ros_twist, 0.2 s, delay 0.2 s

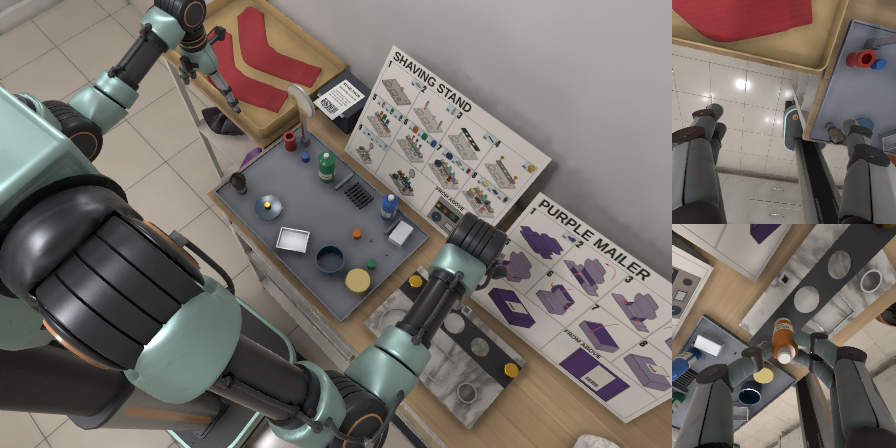R 419 -448 164, -2 -1 -100, -81 -59 2, 20, tips 0 -20 144, 12 17 146, -12 17 146. L 491 230 189, 0 0 -100, 0 -100 0, 126, tips 0 75 145, 12 -74 147, -12 -74 147. Base. Camera 94 -440 1032, 33 25 -91, 61 -79 0

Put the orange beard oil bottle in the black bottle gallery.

right_twist: {linear: {x: 0.000, y: 0.003, z: -0.035}, angular: {x: 0.00, y: -0.03, z: 0.00}}
right_gripper: {position: 0.005}
right_thumb: {thumb_x: 0.000, thumb_y: 0.000, thumb_z: 0.000}
right_index: {index_x: 0.000, index_y: 0.000, index_z: 0.000}
right_middle: {middle_x: 0.000, middle_y: 0.000, middle_z: 0.000}
left_twist: {linear: {x: 0.000, y: 0.000, z: 0.000}, angular: {x: 0.00, y: 0.00, z: 0.00}}
left_gripper: {position: 0.126}
left_thumb: {thumb_x: 0.000, thumb_y: 0.000, thumb_z: 0.000}
left_index: {index_x: 0.000, index_y: 0.000, index_z: 0.000}
left_middle: {middle_x: 0.000, middle_y: 0.000, middle_z: 0.000}
cmd_vel: {linear: {x: 0.000, y: 0.000}, angular: {z: 0.00}}
